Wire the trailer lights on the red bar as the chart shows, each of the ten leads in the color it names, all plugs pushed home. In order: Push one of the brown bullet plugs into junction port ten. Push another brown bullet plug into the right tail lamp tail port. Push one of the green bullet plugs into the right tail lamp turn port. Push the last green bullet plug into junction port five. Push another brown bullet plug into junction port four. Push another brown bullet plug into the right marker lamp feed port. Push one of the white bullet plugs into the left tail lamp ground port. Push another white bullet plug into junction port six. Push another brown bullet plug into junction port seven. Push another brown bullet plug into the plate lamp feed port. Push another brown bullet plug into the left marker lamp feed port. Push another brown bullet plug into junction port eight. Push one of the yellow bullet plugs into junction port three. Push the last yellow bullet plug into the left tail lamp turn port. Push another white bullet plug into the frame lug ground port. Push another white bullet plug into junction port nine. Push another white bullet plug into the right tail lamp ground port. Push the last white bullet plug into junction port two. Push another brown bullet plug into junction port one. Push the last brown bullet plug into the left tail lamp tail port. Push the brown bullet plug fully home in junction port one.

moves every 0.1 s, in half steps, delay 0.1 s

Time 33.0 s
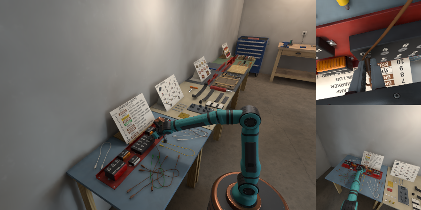C530 R479750548438569538449501414011

R502520499
hold
R503504497
R503496497
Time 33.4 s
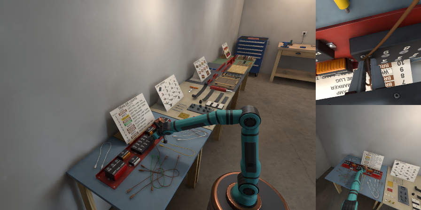C530 R479751548438568538449501414011

hold
hold
hold
R503496497500500500510
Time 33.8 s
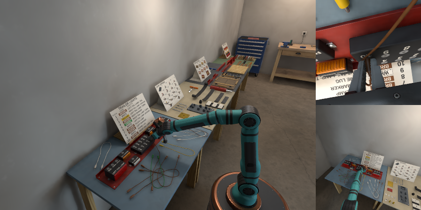C530 R479751548439570538449501414011

R503496497500500500509
hold
hold
R507486496
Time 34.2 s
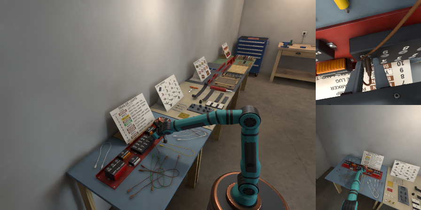C530 R479751547439570538449501414020

R519468488
R533444477496500499500
R545424463488502495500
R548416444474506485500
